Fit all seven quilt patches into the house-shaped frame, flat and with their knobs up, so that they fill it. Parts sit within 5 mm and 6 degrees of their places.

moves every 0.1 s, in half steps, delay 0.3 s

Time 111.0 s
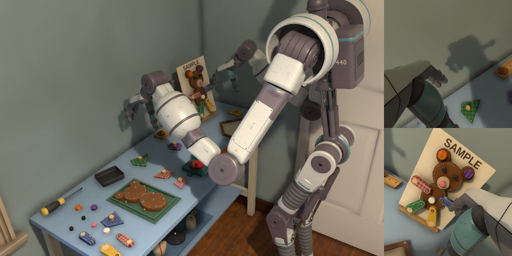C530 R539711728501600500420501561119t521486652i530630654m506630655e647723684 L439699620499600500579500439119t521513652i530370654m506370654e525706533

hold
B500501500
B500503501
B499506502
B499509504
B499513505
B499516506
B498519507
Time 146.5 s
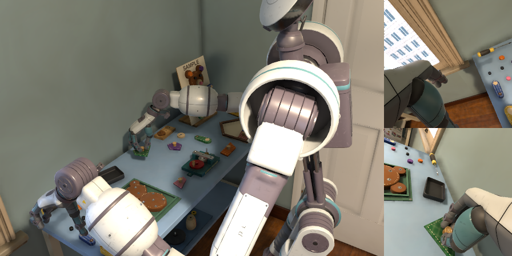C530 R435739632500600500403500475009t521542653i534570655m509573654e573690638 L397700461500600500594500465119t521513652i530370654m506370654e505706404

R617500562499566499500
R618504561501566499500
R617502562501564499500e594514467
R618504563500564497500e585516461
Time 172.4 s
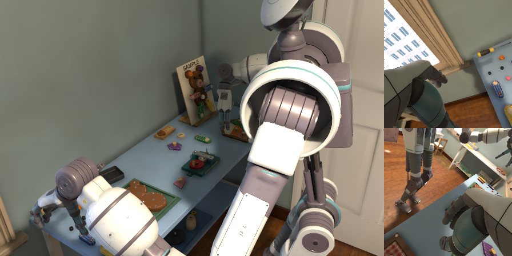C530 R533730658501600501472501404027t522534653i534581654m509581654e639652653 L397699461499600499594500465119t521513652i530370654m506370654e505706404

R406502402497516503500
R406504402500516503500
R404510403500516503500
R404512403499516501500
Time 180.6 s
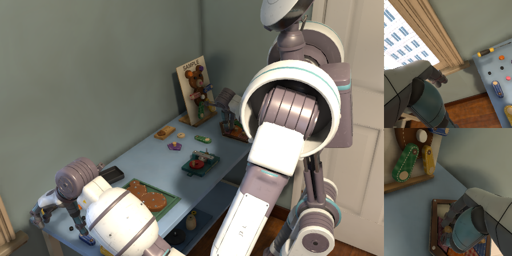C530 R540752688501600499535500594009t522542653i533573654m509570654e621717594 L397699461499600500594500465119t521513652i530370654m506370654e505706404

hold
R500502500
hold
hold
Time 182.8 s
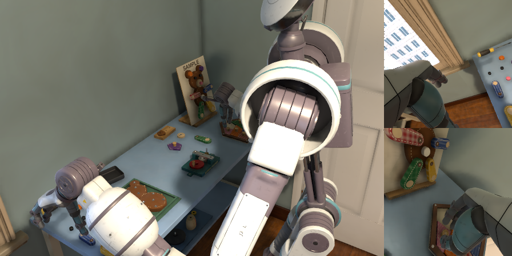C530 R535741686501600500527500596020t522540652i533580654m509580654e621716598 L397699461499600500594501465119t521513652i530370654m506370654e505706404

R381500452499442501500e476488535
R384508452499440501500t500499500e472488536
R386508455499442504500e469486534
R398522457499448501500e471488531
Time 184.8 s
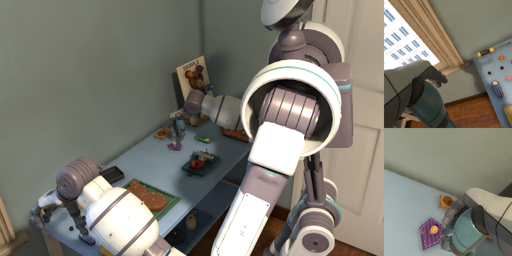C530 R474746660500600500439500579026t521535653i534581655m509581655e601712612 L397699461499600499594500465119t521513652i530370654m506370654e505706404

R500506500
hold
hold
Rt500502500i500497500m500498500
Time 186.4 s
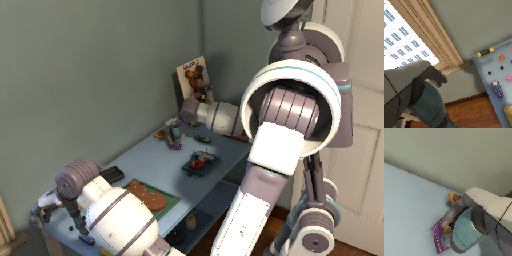C530 R470753658500600500439500579010t521542653i534572655m509572654e597714609 L397699461499600499594500465119t521513652i530370654m506370654e505706404

hold
hold
R500498500
R500494500
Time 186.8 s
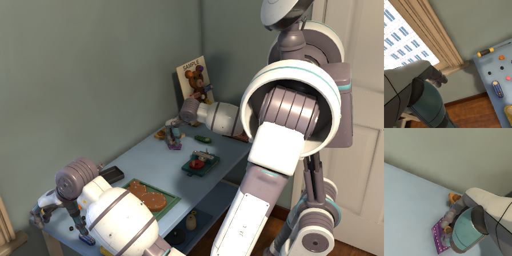C530 R470753658500600500439500579009t522542653i534571655m509572654e597714609 L397699461499600499594500465119t521513652i530370654m506370654e505706404

R504470501
R512442505
R535418519500504500500
R561414532499508499500
R591438546499510499500
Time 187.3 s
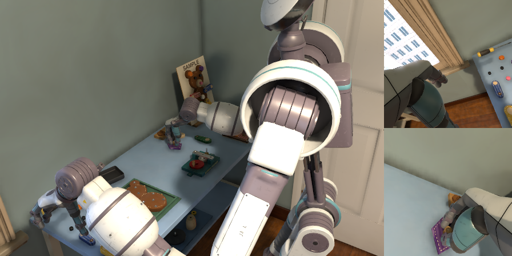C530 R470751658500600500439500579009t522542653i534571655m509572654e597714609 L397699461500600499594500465119t521513652i530370654m506370654e505706404

R611466557499512499500e586476519
R623490562499512499500
R620496565500512500500
R617500568501512499500
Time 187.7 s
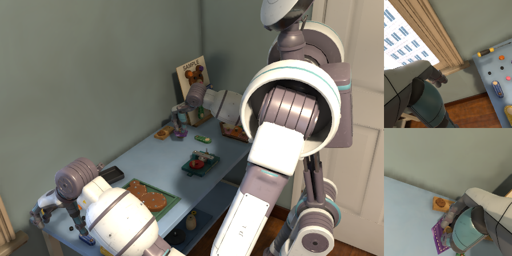C530 R481735664500600500443500582009t522542653i534571655m509572654e605710614 L397699461499600500594500465119t521513652i530370654m506370654e505706404

R616502569501512499500
R615500574499512499500
R613502578499512499500
R611506581501512499500
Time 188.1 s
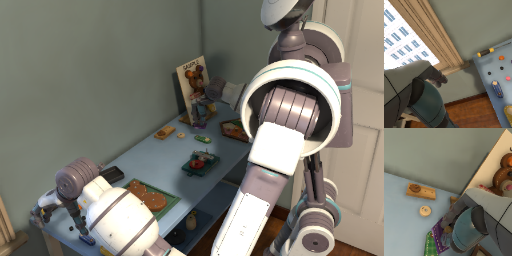C530 R506734677499600500450500586009t522542653i534571655m509572654e625706614 L397699461499600500594500465119t521513652i530370654m506370654e505706404

R602516578501512499500e553478492
R582536562501510499500e539486490
R558554546501508499500
R532562521
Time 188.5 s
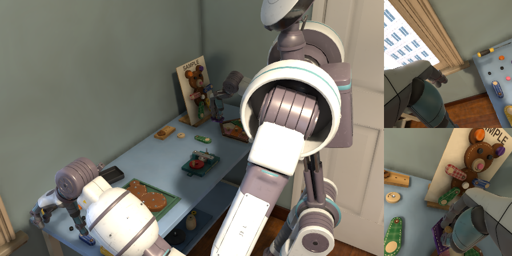C530 R529734693500600499457500590009t522542653i534571655m509572654e639701613 L397699461499600500594500465119t521513652i530370654m506370654e505706404

R509552508
R499532499
hold
hold
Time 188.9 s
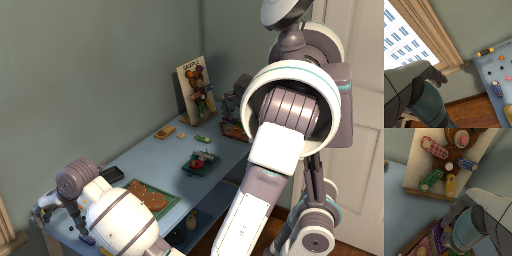C530 R542744703500600499462501593009t522542653i534571655m509572654e644700610 L397699461499600500594500465119t521513652i530370654m506370654e505706404

hold
R500502500
R501504501500502503500
R504508501499502504500
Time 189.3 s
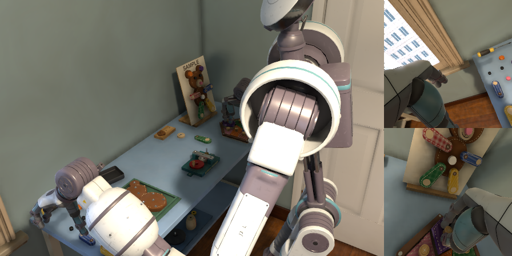C530 R542748703500600500462500593009t522542653i534571655m509572654e644701609 L397699461499600500594500465119t521513652i530370654m506370654e505706404

R503510500
R501510501499500501500
R500508500
R500506500
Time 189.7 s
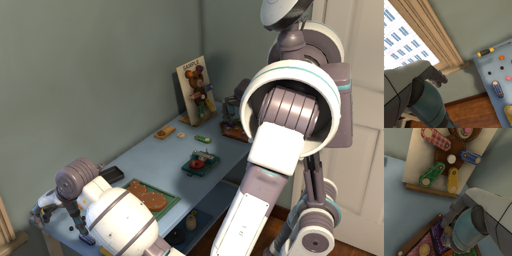C530 R542749703498600499463500593009t522542653i534571655m509572654e644701608 L397699461499600499594500465119t521513652i530370654m506370654e505706404

R500506500
R500508500
R500508500
R500508500
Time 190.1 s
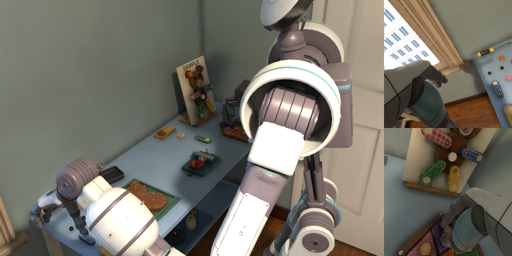C530 R542751703498600499463500593009t522542653i534571655m509572654e644702607 L397699461499600499594500465119t521513652i530370654m506370654e505706404

R500506500
hold
hold
Rt501505499i500497499m500498499
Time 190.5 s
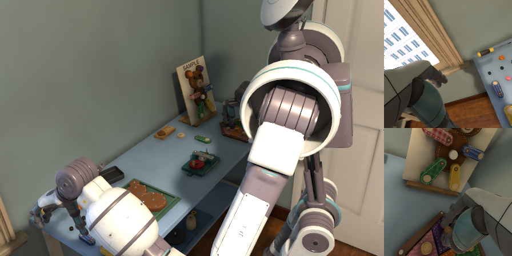C530 R542752703498600499463500593009t522542653i534571655m509572654e644702607 L397699461499600499594500465119t521513652i530370654m506370654e505706404

Rt500501500i500499500m500499500
Rt500499500i500501500m500501500
hold
R500502500t500499500i500501500m500501500
Rt500499500i500502500m500501500
Rt500495500i500505500m500505500
Rt500492500i500511500m500509500
Rt500491500i500511499m500509500
Rt500492500i499509499m500505500
R500490500i499503500
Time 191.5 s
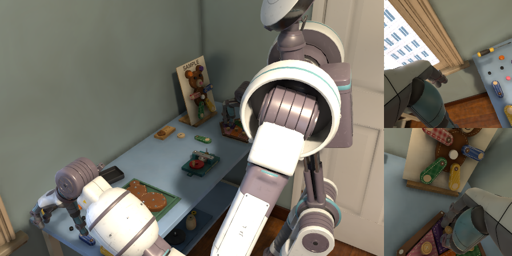C530 R543752703498600499463500593015t521539653i534574655m509575654e644702607 L397699461499600500594500465119t521513652i530370654m506370654e505706404

R500464500t500501501i500498501m500500501
R507434495t500504501i501498501m500499501
R528410482t500502500i500501500m500499500
R551406463500500497500t500506499i500498499m500496499
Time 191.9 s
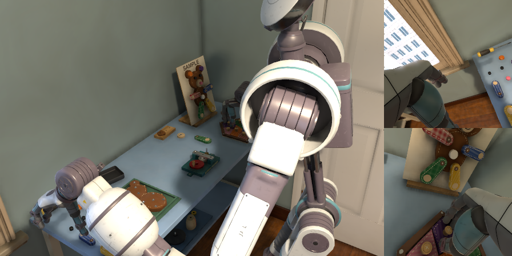C530 R543752703498600499463500593033t521530653i533585654m509583654e644702607 L397699461499600499594500465119t521513652i530370654m506370654e505706404

R576418448t500502500i500498500m500499500
R588438437500500497500
R591454437500500497500m500501500e580474438
R581462442e570472442
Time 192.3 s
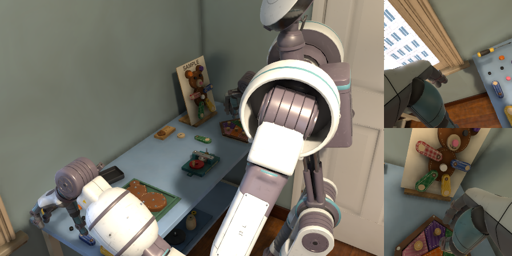C530 R548736700498600500463500593028t521534653i533584654m509581654e650698607 L397699461500600500594500465119t521513652i530370654m506370654e505706404

R566470455
R547482467
R525492485
hold
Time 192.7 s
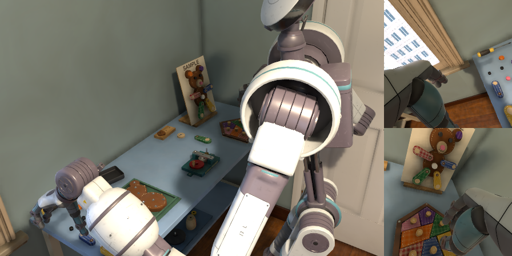C530 R565724688500600501463499593026t521535653i534582655m509581654e666693595 L397699461499600500594500465119t521513652i530370654m506370654e505706404

hold
hold
hold
hold
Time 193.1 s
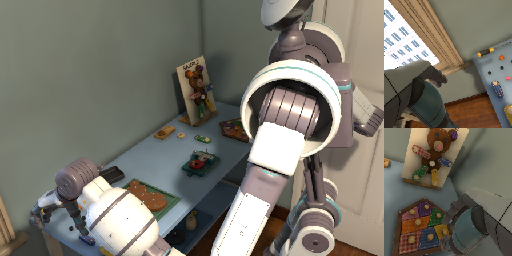C530 R571722683500600500463500593026t521535653i534582655m509581654e670691589 L397699461499600500594500465119t521513652i530370654m506370654e505706404

hold
hold
hold
hold
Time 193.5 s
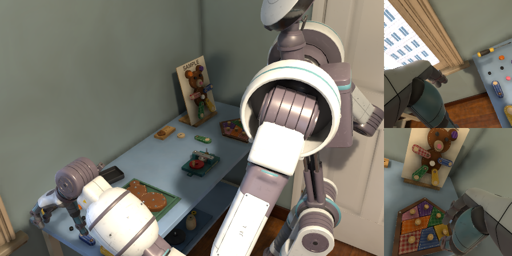C530 R571722683500600500463500593026t521535653i534582655m509581654e670691590 L397699461499600499594500465119t521513652i530370654m506370654e505706404

hold
hold
hold
hold
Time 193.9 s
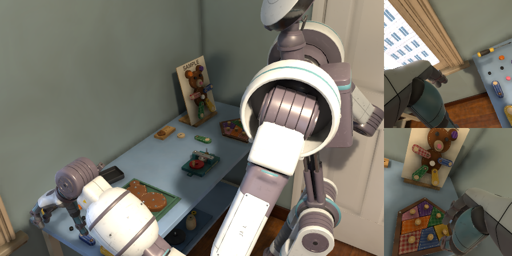C530 R571722683500600500463500593026t521535653i534582655m509581654e670691590 L397699461499600499594500465119t521513652i530370654m506370654e505706404

done
